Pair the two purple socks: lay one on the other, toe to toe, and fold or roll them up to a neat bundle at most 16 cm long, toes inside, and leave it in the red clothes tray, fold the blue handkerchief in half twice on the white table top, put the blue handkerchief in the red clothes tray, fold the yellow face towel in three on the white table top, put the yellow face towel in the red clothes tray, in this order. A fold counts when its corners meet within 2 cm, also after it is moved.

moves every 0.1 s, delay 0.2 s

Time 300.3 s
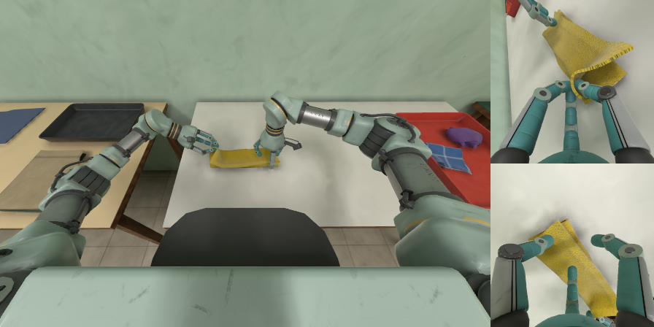C555 R524635354500600500414500449066t500459647i536521647m465521646e586574319 L467636370581559502489518402001t500511648i506496648m495494647e395596302 E500554

L498513508
L499506503494495501500
hold
hold
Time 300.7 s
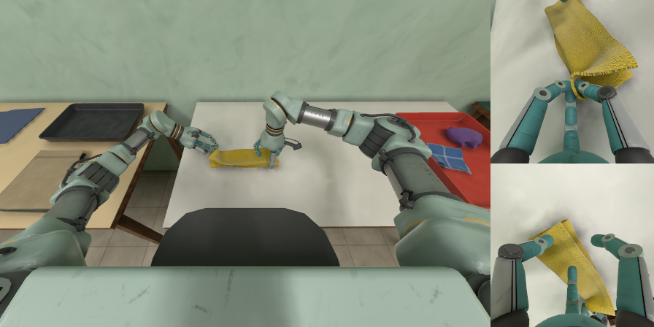C555 R524635354500600500414500449066t500459647i536521647m465521646e586574319 L466641373579561502502500400001t500511648i506496648m496494647e399596304 E500554

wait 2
L501498499t500489495i489507493m510509493
Lt500497496i498501496m500504496
L501497499t500507498i508495498m490498499
L500496499t500510498i512493499m486495499
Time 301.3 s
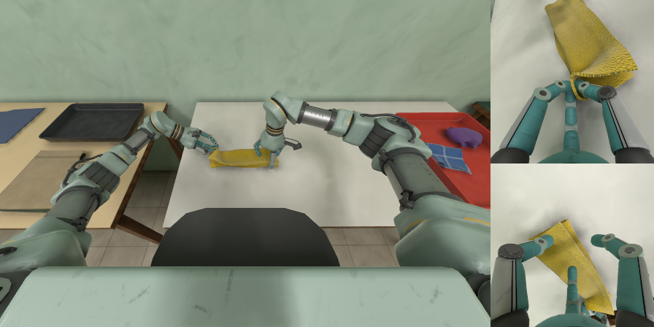C555 R524635354500600500414500449066t500459647i536521647m465521646e586574319 L466641373579561502502500400002t500511648i506496648m496494647e399596304 E500554

L499496500t500510500i513493501m486494501
L498496500t500505501i508496501m492496501
L496496501i503499500
L494496501
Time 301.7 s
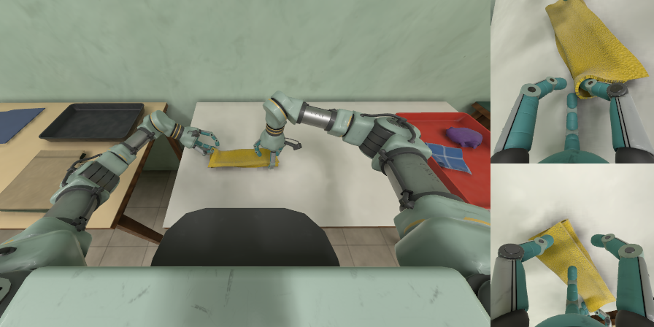C555 R524635354500600500414500449066t500459647i536521647m465521646e586574319 L465641373579562502502500400025t500521646i518490646m483490646e399596304 E500554

L491495501503502500500
L488495501506505501500
L486494500509507501500
L484493499509507501500
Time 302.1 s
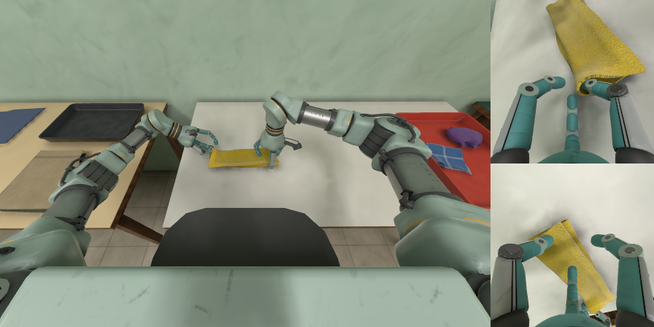C555 R524635354500600500414500449066t500459647i536521647m465521646e586574319 L463640374579561502501501400027t500522647i519490646m481489647e399595305 E500554

L482491498510507500500
L482490497510507500500
L484489497510508500500
L488489497509508501500
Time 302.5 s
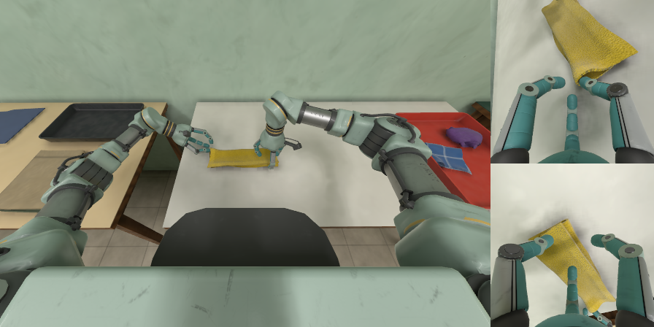C555 R524635354500600500414500449066t500459647i536521647m465521646e586574319 L457638374579562502492513401027t500522647i519490646m481489647e395593304 E500554

L493491497
L497494498
L500496498501501500500
hold
